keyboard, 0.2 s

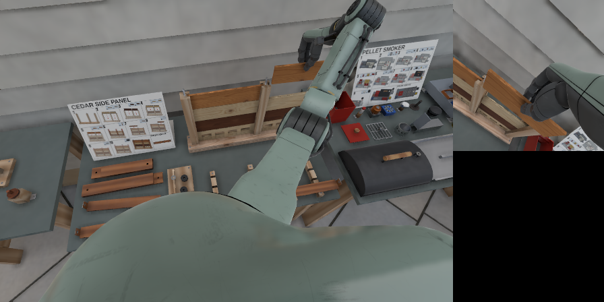R 290 534 677, -1 100 -1, -27 1 96, 3, tips 20 45 149, 27 68 150, 5 65 150, -16 63 145. Base. Head -24 60. Camera 1688, 0 87 50, 100 0 0

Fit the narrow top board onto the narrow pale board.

> a5 r9 w22 x3
